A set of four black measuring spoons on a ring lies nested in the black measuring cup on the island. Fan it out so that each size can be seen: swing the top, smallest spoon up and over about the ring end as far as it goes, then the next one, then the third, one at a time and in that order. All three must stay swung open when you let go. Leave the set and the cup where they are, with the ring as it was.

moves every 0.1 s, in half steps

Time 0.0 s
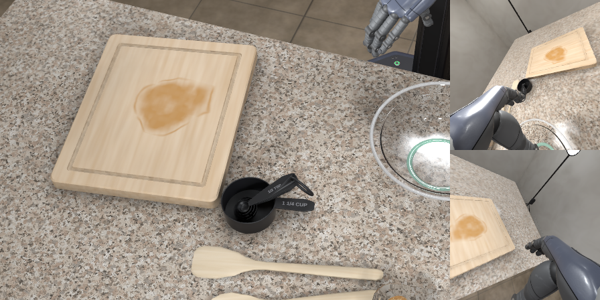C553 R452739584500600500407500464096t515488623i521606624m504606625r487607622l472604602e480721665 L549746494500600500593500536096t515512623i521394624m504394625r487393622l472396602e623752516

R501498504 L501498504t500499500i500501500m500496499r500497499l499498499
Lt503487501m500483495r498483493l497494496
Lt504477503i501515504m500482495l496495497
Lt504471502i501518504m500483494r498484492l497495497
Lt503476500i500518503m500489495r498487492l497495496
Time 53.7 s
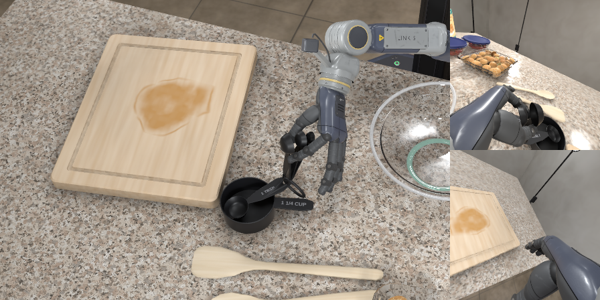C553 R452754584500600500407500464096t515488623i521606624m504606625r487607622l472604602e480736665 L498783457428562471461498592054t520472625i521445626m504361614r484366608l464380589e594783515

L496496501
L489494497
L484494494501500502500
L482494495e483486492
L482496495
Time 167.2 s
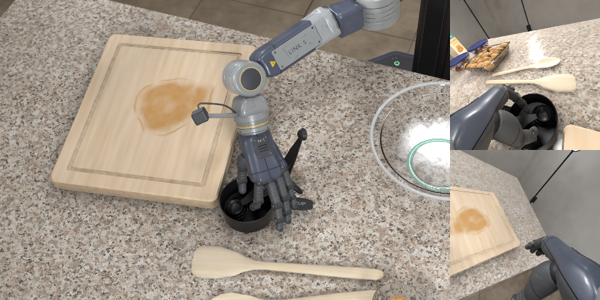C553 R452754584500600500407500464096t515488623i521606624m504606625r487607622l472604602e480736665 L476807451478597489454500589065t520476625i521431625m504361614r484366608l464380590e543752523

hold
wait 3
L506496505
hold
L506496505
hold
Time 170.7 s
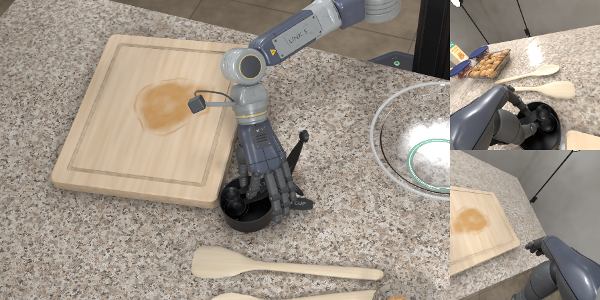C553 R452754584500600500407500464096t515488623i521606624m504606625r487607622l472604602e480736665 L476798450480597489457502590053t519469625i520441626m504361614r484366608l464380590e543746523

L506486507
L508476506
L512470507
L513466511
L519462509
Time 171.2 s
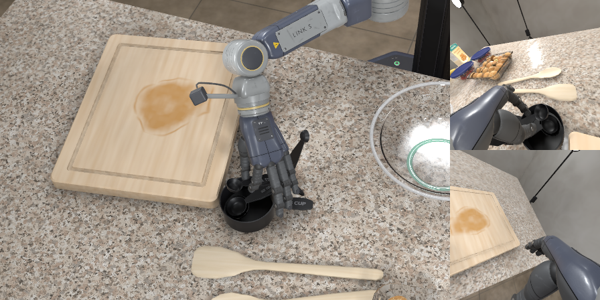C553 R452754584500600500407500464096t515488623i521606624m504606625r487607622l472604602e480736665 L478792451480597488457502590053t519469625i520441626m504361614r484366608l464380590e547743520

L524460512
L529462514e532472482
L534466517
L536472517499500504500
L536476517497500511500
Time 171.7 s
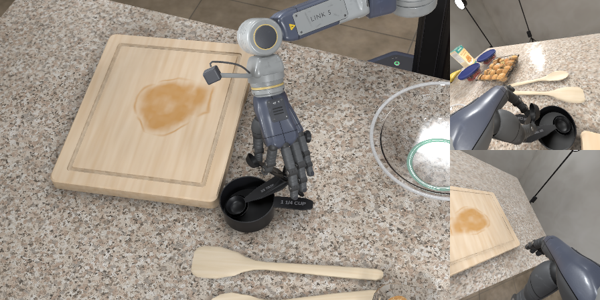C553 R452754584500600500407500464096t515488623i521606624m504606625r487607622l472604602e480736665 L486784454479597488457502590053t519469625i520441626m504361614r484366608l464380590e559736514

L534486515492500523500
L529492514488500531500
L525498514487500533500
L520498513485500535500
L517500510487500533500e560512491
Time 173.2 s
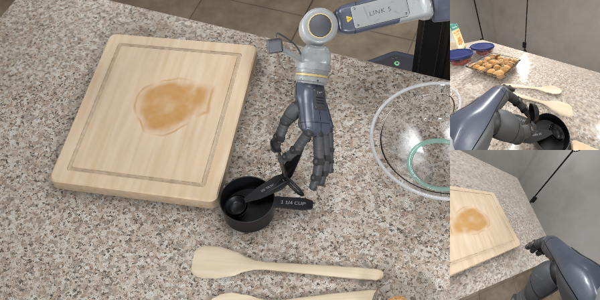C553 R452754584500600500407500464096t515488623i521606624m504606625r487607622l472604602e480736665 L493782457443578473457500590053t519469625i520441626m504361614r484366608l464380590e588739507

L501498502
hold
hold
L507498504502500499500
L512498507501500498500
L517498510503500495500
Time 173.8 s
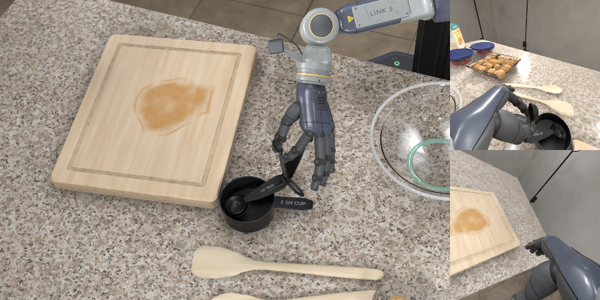C553 R452754584500600500407500464096t515488623i521606624m504606625r487607622l472604602e480736665 L494782457444579474457499590053t519469625i520441626m504361614r484366608l464380590e589738507

L521500508505502494500
L523500506503502495500
L524500504501502496500
L523500502501506498500
L520500498502510499500
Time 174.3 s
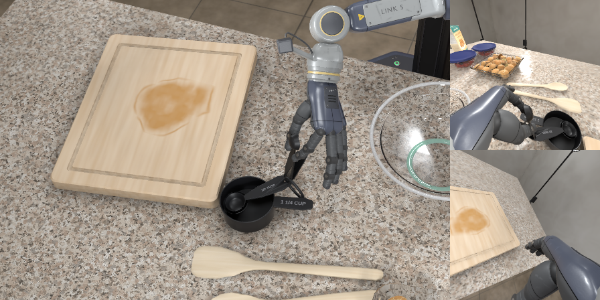C553 R452754584500600500407500464096t515488623i521606624m504606625r487607622l472604602e480736665 L500782458447582477459499591053t519469625i520441626m504361614r484366608l464380590e594738507

L519500494500512500500e528498502
L517500493500514500500
L515498494500514500500
L511498495500512500500
hold
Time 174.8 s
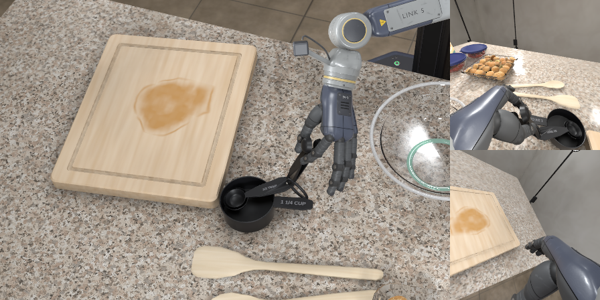C553 R452754584500600500407500464096t515488623i521606624m504606625r487607622l472604602e480736665 L504783456445582484471498596052t519469625i520441626m504361614r484366608l464380590e601738508

hold
hold
hold
hold
L504500505496500509500
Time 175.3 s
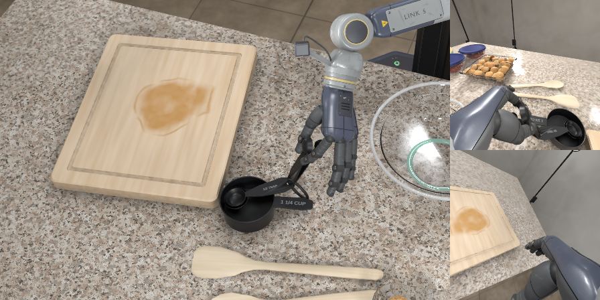C553 R452754584500600500407500464096t515488623i521606624m504606625r487607622l472604602e480736665 L504783456445582485471498596052t519469625i520441626m504361614r484366608l464380590e602739508

L506500507495498518500
L508502506494496523500
L508504506493496527500t501501500e528528504
L508504506491498527500t502503500i500502500e531534506
L509504508493498525500t502504499
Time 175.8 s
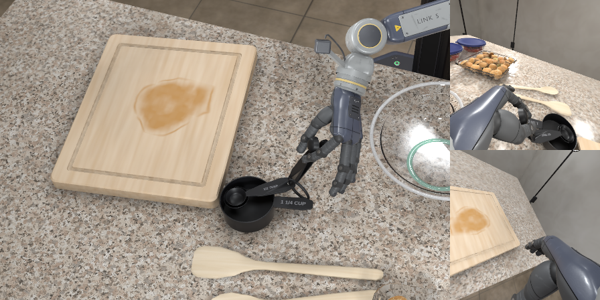C553 R452754584500600500407500464096t515488623i521606624m504606625r487607622l472604602e480736665 L505784457429567478469498595050t520468625i520444626m504361614r484366608l464380590e610746509

L512504507493500521500t501501499i500502499
L518504505497502518500t499499500
L524504504497502511500
L525504501498504507500t499498500
L520504498501506504500
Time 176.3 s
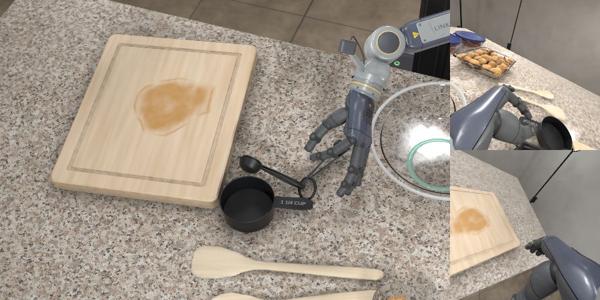C553 R452754584500600500407500464096t515488623i521606624m504606625r487607622l472604602e480736665 L509785457420556477471497596049t520468625i520446625m504361614r484366608l464380590e619755512

L517502495501506502500t500499500e519492507
L513500494500506500500t500501500e514486504
L512500497500506500500
hold
L502496501
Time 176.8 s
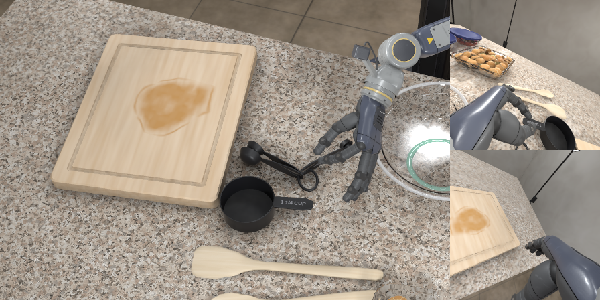C553 R452754584500600500407500464096t515488623i521606624m504606625r487607622l472604602e480736665 L512786456419555482476496597049t520468624i520446625m504361614r484366608l464380590e622753514

hold
hold
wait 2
Lt500498500i501496500
hold
Li501496500
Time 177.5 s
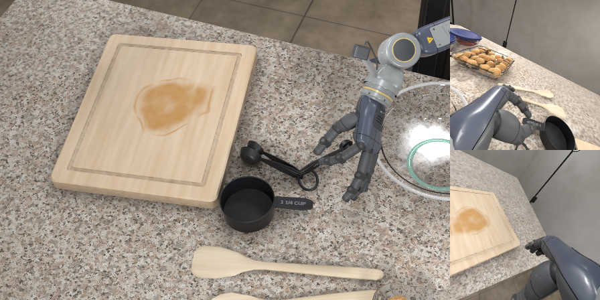C553 R452754584500600500407500464096t515488623i521606624m504606625r487607622l472604602e480736665 L512785456419555482476496597050t520467624i521443624m504361614r484366608l464380590e622753514

Li500496501
hold
hold
Li500499500
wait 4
L501500504
hold
hold
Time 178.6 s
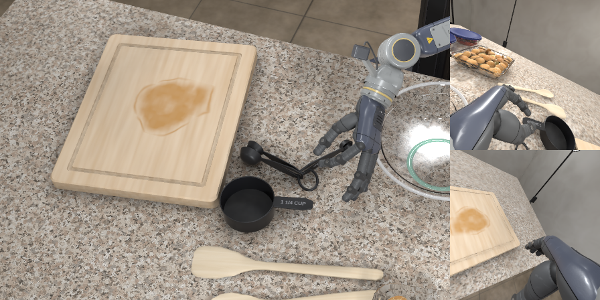C553 R452754584500600500407500464096t515488623i521606624m504606625r487607622l472604602e480736665 L512786456419555482476496597051t520466624i521439625m504361614r484366608l464380590e622753514

L501498502
hold
L499498502501500498500l500499499
L493498504502498487500
L485500504505496476500
L481502506508494469500
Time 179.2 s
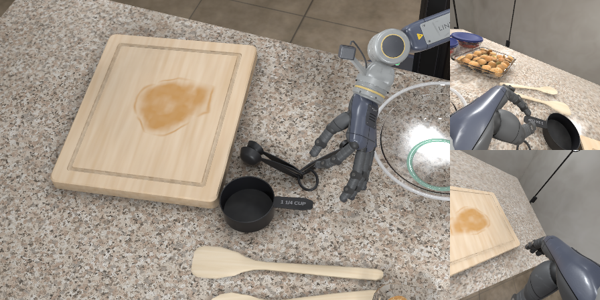C553 R452754584500600500407500464096t515488623i521606624m504606625r487607622l472604602e480736665 L510787456427565482473496596051t520466624i521439625m504361614r484366608l464379589e618748511

L481504506508494469500e441450482
L485506506508494469500e440454486
L487506506508494469500e437462489
L489508505508494469500
L490508503508496469500
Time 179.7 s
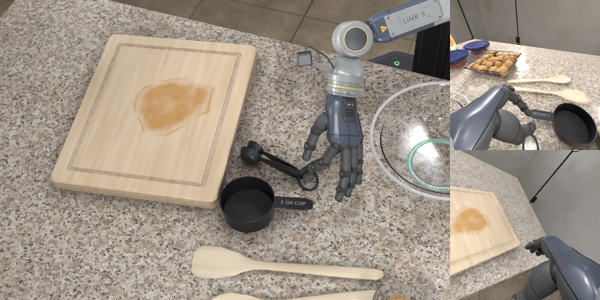C553 R452754584500600500407500464096t515488623i521606624m504606625r487607622l472604602e480736665 L507790457450585485467498594051t520466624i521439625m504361614r484366608l464379589e602737508

L493510504508496469500
L495510504506494471500
L497514503507488475500
L499516504510484478500
L502520506511482480500
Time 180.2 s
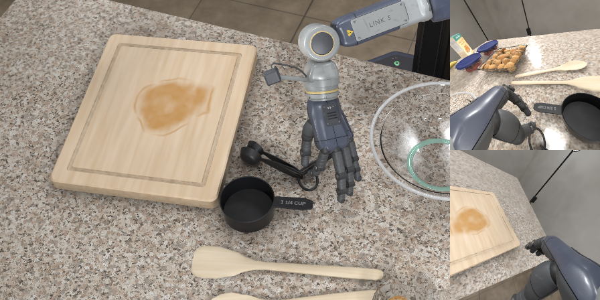C553 R452754584500600500407500464096t515488623i521606624m504606625r487607622l472604602e480736665 L506794457474596489457499591051t520466624i521439625m504361614r484366608l464379589e586735507

L506522505509482481500e445504505
L506522505509482481500
L506522505509482481500
L504524505511482480500
L501524504510484483500
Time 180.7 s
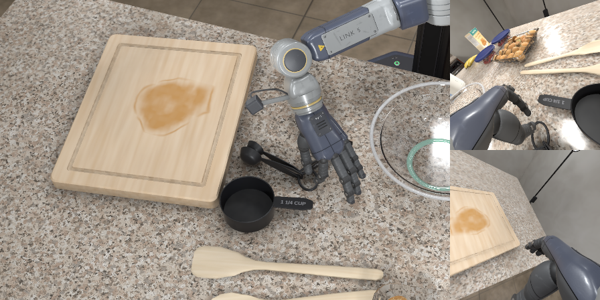C553 R452754584500600500407500464096t515488623i521606624m504606625r487607622l472604602e480736665 L508802458493600496442499582051t520466624i521439625m504361614r484366608l464379589e571738509

L501524504505490490500
L503524503
L502522501
L502522501
L501514504
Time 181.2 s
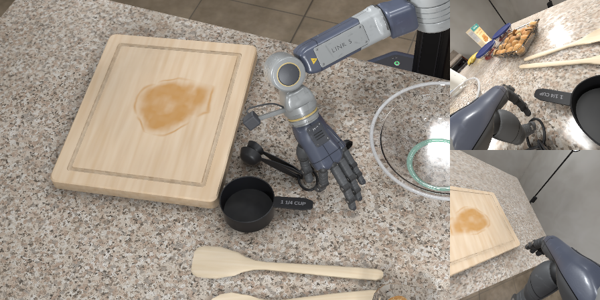C553 R452754584500600500407500464096t515488623i521606624m504606625r487607622l472604602e480736665 L508808458496600498440500580051t520466624i521439625m504361614r484366608l464379589e567743510

hold
hold
hold
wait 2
L502504501
L502512501
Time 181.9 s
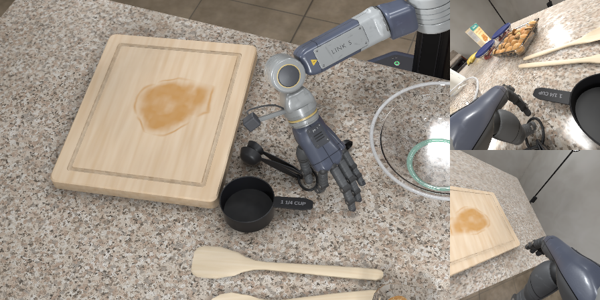C553 R452754584500600500407500464096t515488623i521606624m504606625r487607622l472604602e480736665 L508810458496600497440500580051t520466624i521439625m504361614r484366608l464379589e567744510

L502516501
L501514502e488504503
L501508502
hold
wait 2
Lt499499501i501501500
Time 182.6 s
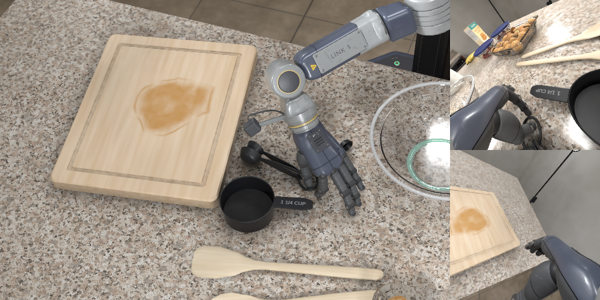C553 R452754584500600500407500464096t515488623i521606624m504606625r487607622l472604602e480736665 L508813458496600497440500580051t520466624i521439625m504361614r484366608l464379589e566745510

hold
Li500501500
Lt500497500i500501500
Lt501496499i500501500
Li500501500
Li500501500
Lt500499500i500501500
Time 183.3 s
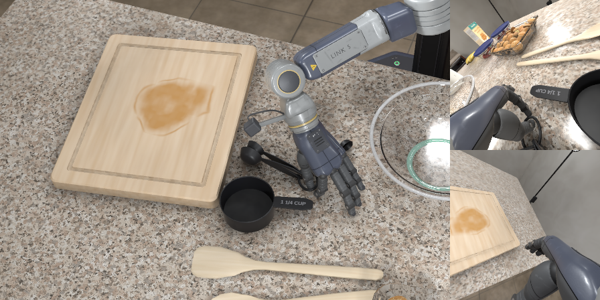C553 R452754584500600500407500464096t515488623i521606624m504606625r487607622l472604602e480736665 L508813458496600497440500580046t520462624i522441625m504361614r484366608l464379589e566745510

Li500501500
Li500501500
Li500501500
Li500501500
Li500501500
L503498503498500501500i500501500
Li500501500
L503494503498500499500
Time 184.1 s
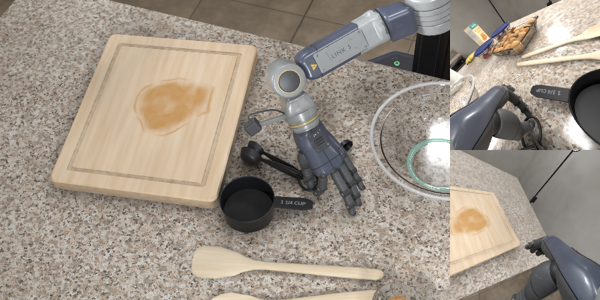C553 R452754584500600500407500464096t515488623i521606624m504606625r487607622l472604602e480736665 L508813458496600497440500580044t520462625i522444625m504361614r484366608l464379589e566744510

L501492504497500497500i499501500
L499490504495500497500t500499500
L499488502493500496500i500501500
L497486505492500494500i500501500
L498486507492500494500
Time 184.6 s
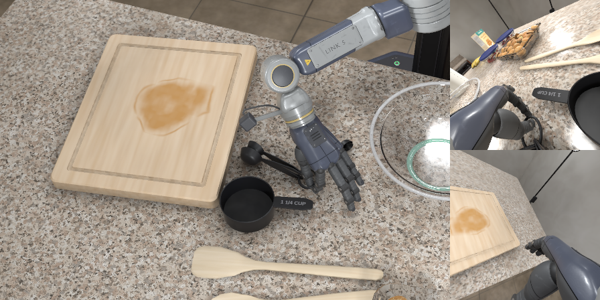C553 R452754584500600500407500464096t515488623i521606624m504606625r487607622l472604602e480736665 L508810458500600491440507580043t520461625i521444626m504361614r484366608l464379589e565743511

L496486507490500495500i500501500
L495486506490500495500i500501500
L493486506491500492500t500501500
L494486508491500492500
L494488508492500494500
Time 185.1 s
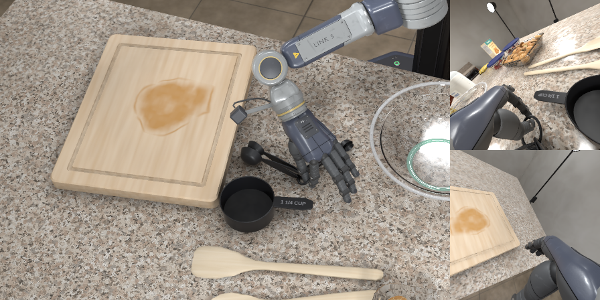C553 R452754584500600500407500464096t515488623i521606624m504606625r487607622l472604602e480736665 L506807459506598483441518579044t520462625i521445626m504361614r484366608l464379589e560742512

L495490506493500496500t500499500
L497492505495500497500
L499494504497500497500
L501496504498500499500
L501498504t500501500
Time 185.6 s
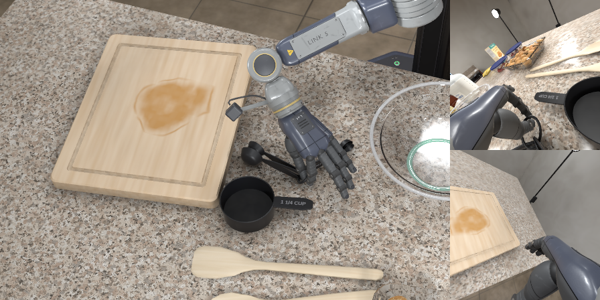C553 R452754584500600500407500464096t515488623i521606624m504606625r487607622l472604602e480736665 L505806459509597479442522578043t520461625i521445626m504361614r484366608l464379589e558742513

hold
hold
L499496504498500499500t500499500
L495494506497500497500
L494492508494500495500
L496494507494500495500t500501500
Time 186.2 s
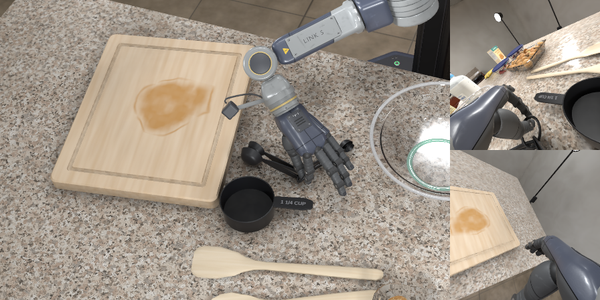C553 R452754584500600500407500464096t515488623i521606624m504606625r487607622l472604602e480736665 L504805460511596476442526577043t520461625i521445626m504361614r484366608l464379589e557742514

L498494507495500497500
L499496504
Lt500499500
hold
hold
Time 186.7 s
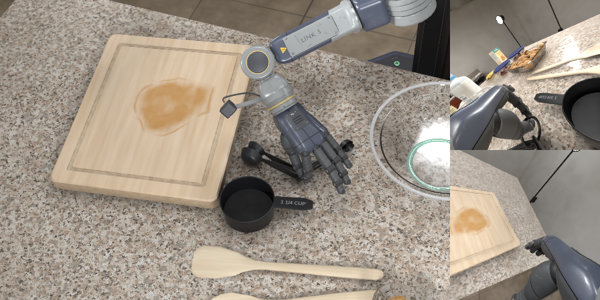C553 R452754584500600500407500464096t515488623i521606624m504606625r487607622l472604602e480736665 L504805460512596475442528577043t520461625i521445626m504361614r484366608l464379589e555742515

Lt501502500i500499500
hold
Lt500502500
Lt500502500i500499500
Lt500502500i499499500
Lt500502500i499499500
Lt500502500i500499500
Li500499500
Li500499500
Li500499500
Li500499500
Li500499500
Li501492500l501503503
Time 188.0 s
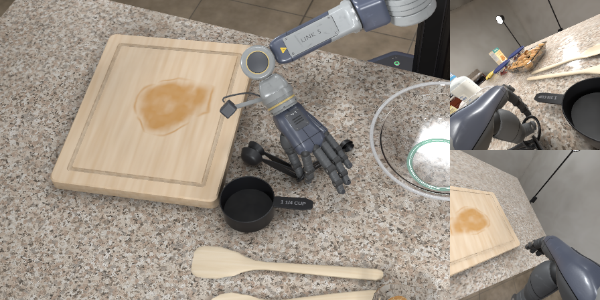C553 R452754584500600500407500464096t515488623i521606624m504606625r487607622l472604602e480736665 L504805460512596475442528577049t521466625i520442626m504361614r484366608l464379589e555742515

hold
Li500493500
Li500496500
L501496502i500498500
hold
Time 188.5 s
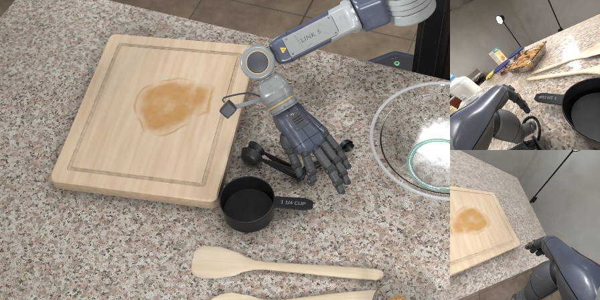C553 R452754584500600500407500464096t515488623i521606624m504606625r487607622l472604602e480736665 L504804460512596475442528577054t521466625i521433625m504361614r484366608l465382592e555742515

hold
Lt500502500i500491500
Li500484501
Li500483501
Li500483500
Li500489499
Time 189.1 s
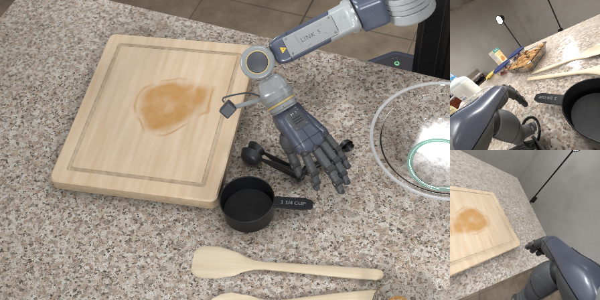C553 R452754584500600500407500464096t515488623i521606624m504606625r487607622l472604602e480736665 L504804460512596475442528577066t520468625i521413627m504361614r484366608l465382592e555742515

hold
hold
hold
hold
L502488506
L500478508
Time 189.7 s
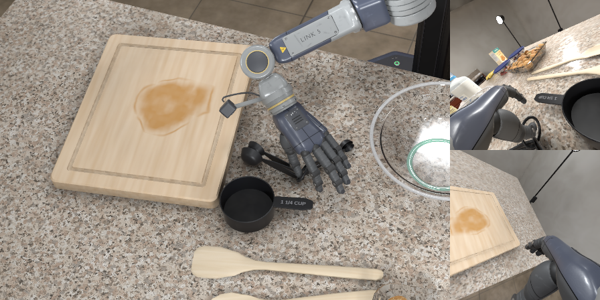C553 R452754584500600500407500464096t515488623i521606624m504606625r487607622l472604602e480736665 L504804460512596475442528577069t521468625i521407626m504361614r484366608l465382592e556742515

L500478506t500499499
L501484504
L504492501t500499499
L510496499t500499500
L512498499
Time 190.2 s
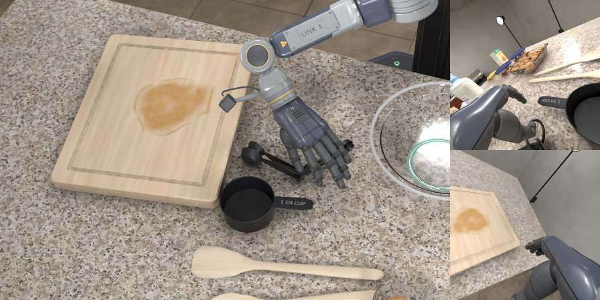C553 R452754584500600500407500464096t515488623i521606624m504606625r487607622l472604602e480736665 L504801460512596475442528577068t521467624i521407626m504361614r484366608l465382592e557740514

L512498497
L508498498
Lt500501500
hold
L501496504
L503490503e493490504
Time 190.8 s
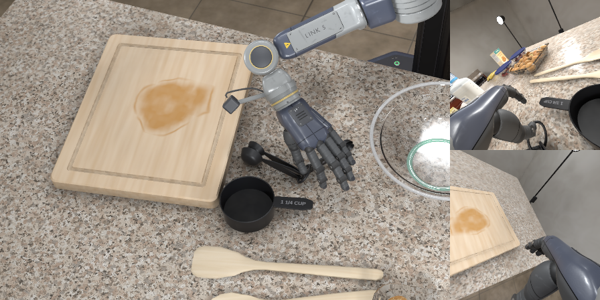C553 R452754584500600500407500464096t515488623i521606624m504606625r487607622l472604602e480736665 L506801460512596475442528577068t521467624i521407626m504361614r484366608l465382592e558740514

L504482501e495486504
L504476501
L507476502501500498500
L503478512507512494500
L501480525512522492500
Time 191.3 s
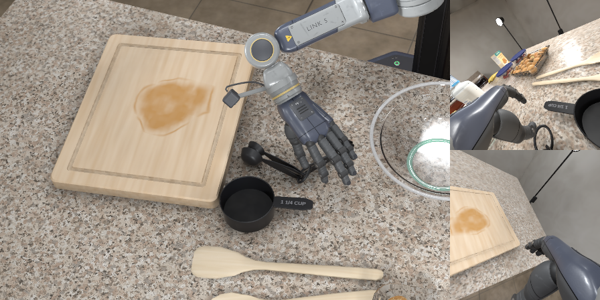C553 R452754584500600500407500464096t515488623i521606624m504606625r487607622l472604602e480736665 L507796460513596476444527578068t521467624i521407626m504361614r484366608l465382592e559736514

L502484543515526494500
L502488556515526494500
L501492539509516495500
hold
hold
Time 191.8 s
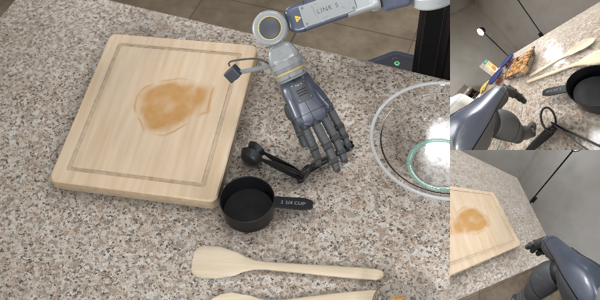C553 R452754584500600500407500464096t515488623i521606624m504606625r487607622l472604602e480736665 L506793469515598483462521590068t521467624i521407626m504361614r484366608l465382592e565732512

hold
Lt500520501i500508500
Lt500508500i500518500
Lt500489499i502509502
Lt500481498i502508502
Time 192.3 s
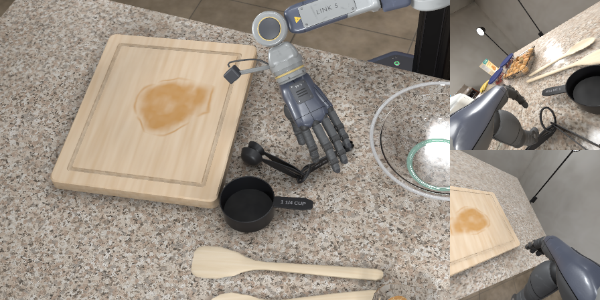C553 R452754584500600500407500464096t515488623i521606624m504606625r487607622l472604602e480736665 L506793469515598484461521590072t521478625i521419626m504361614r484366608l465382592e565732512

L501498504i501508501
Lt500495499i499511500
Lt500499500i499511500
Li499511499
Lt500501501i499512498
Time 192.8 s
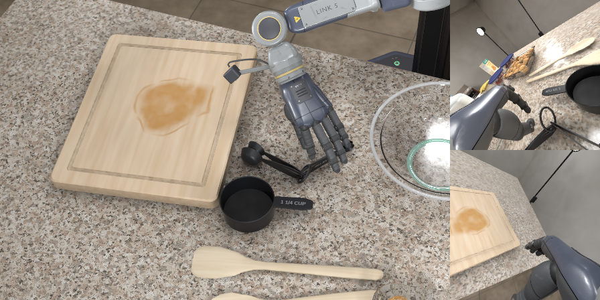C553 R452754584500600500407500464096t515488623i521606624m504606625r487607622l472604602e480736665 L506793469515598484461521590048t521460623i522434627m504361614r484366608l465382592e565732512

Lt500502501i499510498
hold
hold
L515500500501514496500
L529500498502528491500e546504485
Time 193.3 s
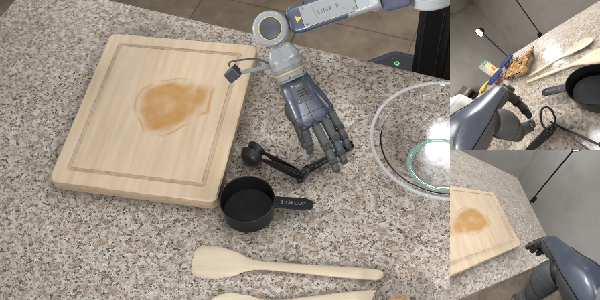C553 R452754584500600500407500464096t515488623i521606624m504606625r487607622l472604602e480736665 L507794469515597483465521591045t521462624i521444625m504361614r484366608l465382592e567731512

L534502496502532491500e557514481
L532504497502532491500e556516484
L529506498502532491500e549512488
L525508501502532491500e546502493
L523512502502532491500e543496496
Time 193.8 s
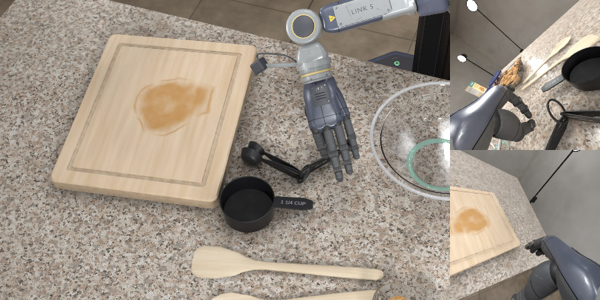C553 R452754584500600500407500464096t515488623i521606624m504606625r487607622l472604602e480736665 L515795468518596480494521598045t521462624i521444625m504361614r484366608l465382592e582733508

L520512498502532491500e537496498
L516512499502530491500e533498499
L515514500502530491500e535498500
L511514501502532491500e529502500
L505514503502530493500e527502500
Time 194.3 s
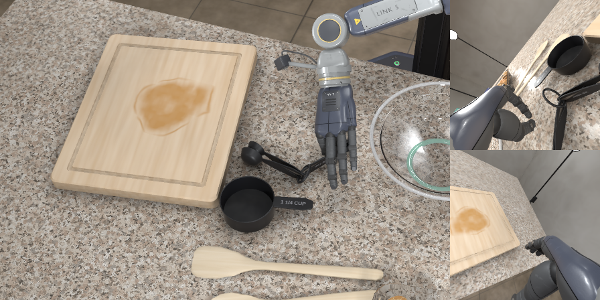C553 R452754584500600500407500464096t515488623i521606624m504606625r487607622l472604602e480736665 L520800467520595476528518594045t521462624i521444625m504361614r484366608l465382592e593732508

L503518503501518496500e510506499
L502520501
L501524502
L501526502
L501528502
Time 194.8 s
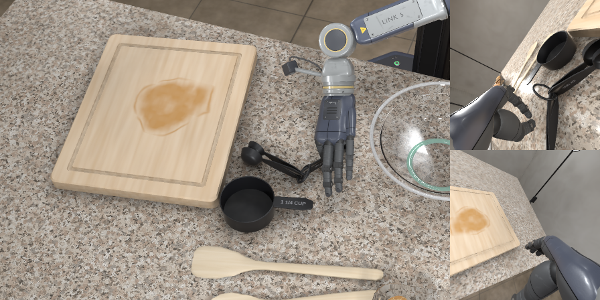C553 R452754584500600500407500464096t515488623i521606624m504606625r487607622l472604602e480736665 L520806467520595474536517592045t521462624i521444625m504361614r484366608l465382592e594736507

L500528506501502502500
L497516518497508503500
L492502529493512504500e498498501
L491496534487520506500
L490496532485526506500
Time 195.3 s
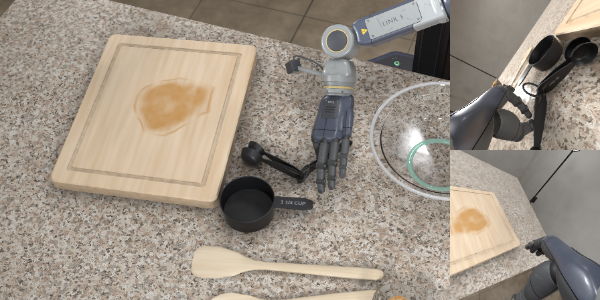C553 R452754584500600500407500464096t515488623i521606624m504606625r487607622l472604602e480736665 L518810471515594468544523587045t521462624i521444625m504361614r484366608l465382592e595737507

L488498531486528508500
L484498532488528508500
L487498527492524507500
L490498524497518505500e509498502
L488498524499506502500
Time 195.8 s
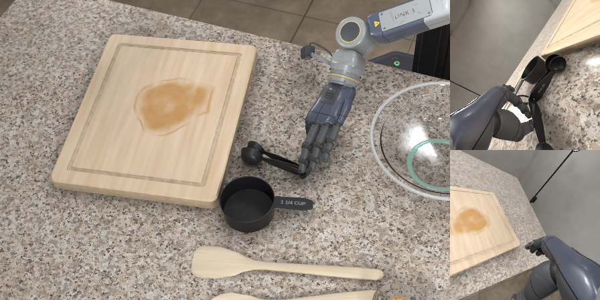C553 R452754584500600500407500464096t515488623i521606624m504606625r487607622l472604602e480736665 L514810477501591458560533573045t521462624i521444625m504361614r484366608l465382592e601738508

L485498527500496500500
L479498527501488498500
L474498524503484497500
L470498519505484496500
L471498515507484496500
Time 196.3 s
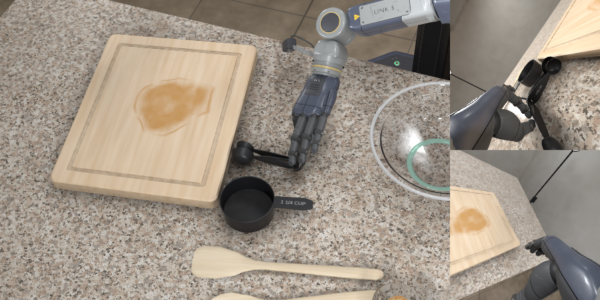C553 R452754584500600500407500464096t515488623i521606624m504606625r487607622l472604602e480736665 L507810484506591460554531578044t521462624i521444625m504361614r484366608l465382592e590741507

L472500510507488496500e449504502
L473500508508492498500e459500503
L476498503506494498500
L480498502506496498500
L490498503
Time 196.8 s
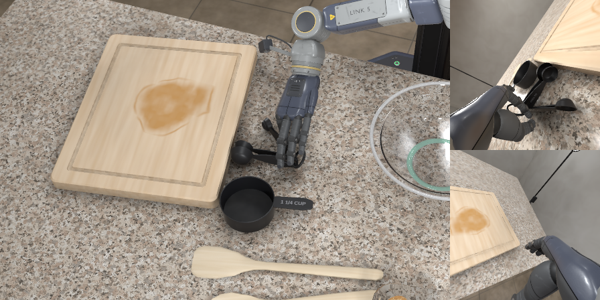C553 R452754584500600500407500464096t515488623i521606624m504606625r487607622l472604602e480736665 L500810485511594467548524585044t521462624i521444625m504361614r484366608l465382592e580742507

hold
hold
L501498502
hold
hold
